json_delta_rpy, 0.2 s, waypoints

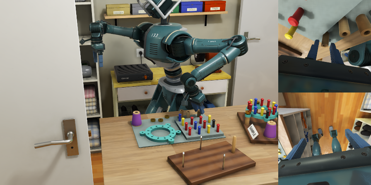R 437 -73 240, 0 0 -100, 0 -100 0, 110. L 53 440 53, -43 -10 -90, 23 -97 0, 31. Base. Camera 859 1546 673, -36 -86 -36, -92 40 -3

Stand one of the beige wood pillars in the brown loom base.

{"right": {"position": {"x": -0.1, "y": -0.1, "z": 0.1}}, "left": {"position": {"x": 0.9, "y": -0.4, "z": -8.0}, "rotation": {"roll": 0.1, "pitch": -0.2, "yaw": 0.0}}}
